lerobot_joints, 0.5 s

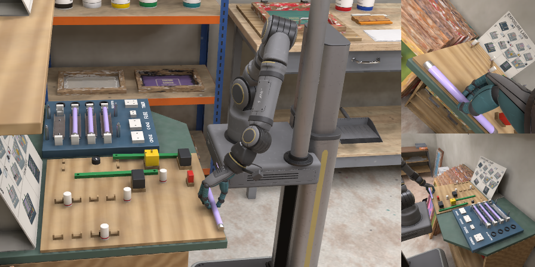R joints -110 23 -35 124 -42 36 113, 235 337 23, 0 0 -100, 100 0 0, 14, tips 13 26 105, 18 53 105, 3 52 106. Torso joints 524. Base. Camera 558 1709 969, -18 -87 -46, -98 17 5
{"j1.pos": -110.4, "j2.pos": 23.0, "j3.pos": -35.0, "j4.pos": 124.2, "j5.pos": -41.9, "j6.pos": 36.0, "j7.pos": 112.6, "grip.pos": 17, "thumb_x.pos": 12.8, "thumb_y.pos": 26.3, "thumb_z.pos": 105.1, "index_x.pos": 18.0, "index_y.pos": 52.7, "index_z.pos": 105.3, "middle_x.pos": 2.9, "middle_y.pos": 52.1, "middle_z.pos": 105.6, "t1.pos": 523.9, "forward.pos": 0.0, "left.pos": 0.0, "turn_left.pos": 0.0}

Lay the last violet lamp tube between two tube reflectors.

{"j1.pos": -107.2, "j2.pos": 13.0, "j3.pos": -36.3, "j4.pos": 120.6, "j5.pos": -40.9, "j6.pos": 44.4, "j7.pos": 101.1, "grip.pos": 0, "thumb_x.pos": 13.9, "thumb_y.pos": 40.3, "thumb_z.pos": 100.3, "index_x.pos": 17.2, "index_y.pos": 44.7, "index_z.pos": 102.4, "middle_x.pos": 3.7, "middle_y.pos": 46.5, "middle_z.pos": 102.8, "t1.pos": 523.9, "forward.pos": 0.0, "left.pos": 0.1, "turn_left.pos": 0.0}
